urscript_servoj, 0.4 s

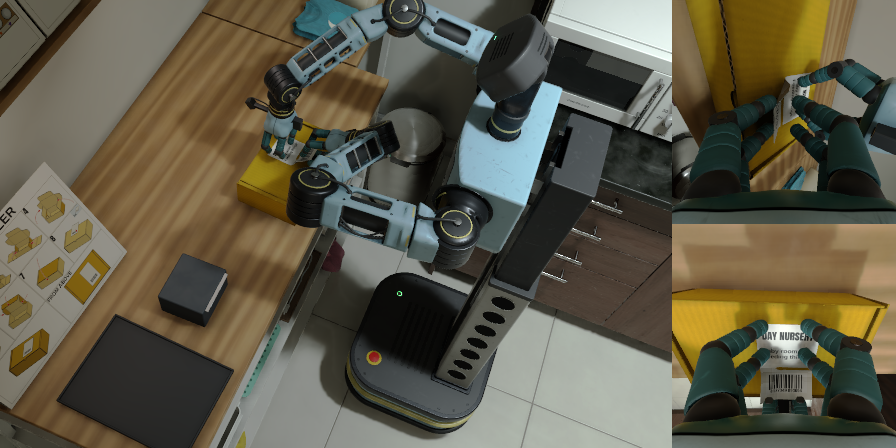R joints 104 4 -125 68 -63 65 -35, 537 -22 94, 2 0 -100, -2 -100 0, 33, tips 18 -24 131, 19 25 131, -19 24 131, -19 -25 131. L joints 90 10 -112 116 -145 89 116, 451 -21 110, 74 0 -67, 67 -1 74, 15, tips 18 16 131, 19 -16 132, -19 -19 133, -19 15 131. Torso joints 738. Base. Camera 103 979 1520, 13 -51 -85, -92 -38 8
servoj([1.8153, 0.0779, -2.1741, 1.1870, -1.1078, 1.1391, -0.6164]) # right
rq_move(181) # right
set_thumb([0.018, -0.024, 0.131]) # right
set_index([0.019, 0.025, 0.131]) # right
set_middle([-0.019, 0.024, 0.131]) # right
set_ring([-0.019, -0.025, 0.131]) # right
servoj([1.5768, 0.1758, -1.9566, 2.0244, -2.5279, 1.5545, 2.0209]) # left
rq_move(221) # left
set_thumb([0.018, 0.016, 0.131]) # left
set_index([0.019, -0.016, 0.132]) # left
set_middle([-0.019, -0.019, 0.133]) # left
set_ring([-0.019, 0.015, 0.131]) # left
set_torso([0.738])
set_base([0.000, 0.000, 0.0000])

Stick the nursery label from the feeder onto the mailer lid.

servoj([1.7924, 0.0686, -2.1755, 1.1538, -1.1041, 1.1436, -0.6363]) # right
rq_move(171) # right
set_thumb([0.019, -0.027, 0.131]) # right
set_ring([-0.019, -0.024, 0.131]) # right
servoj([1.5768, 0.1975, -1.8974, 2.0781, -2.4318, 1.5652, 1.9973]) # left
rq_move(222) # left
set_thumb([0.018, 0.015, 0.131]) # left
set_index([0.019, -0.015, 0.131]) # left
set_middle([-0.019, -0.012, 0.129]) # left
set_base([0.000, 0.000, -0.0007])
